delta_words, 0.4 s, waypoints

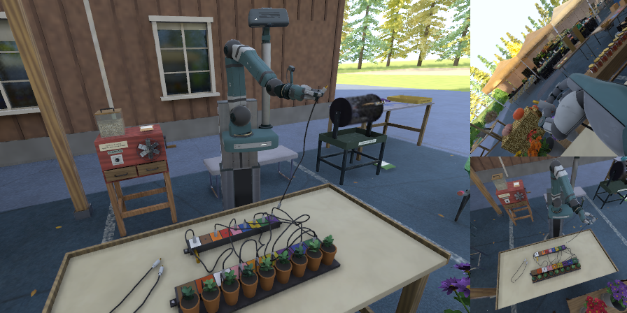R 328 110 874, 94 10 -32, -33 9 -94, 2, tips 17 34 106, 20 57 108, 7 46 61. Base. Camera 712, -2 37 93, 100 5 0

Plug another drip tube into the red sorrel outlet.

R up 32 close 2t503513493i502487492m500500501 B500500500
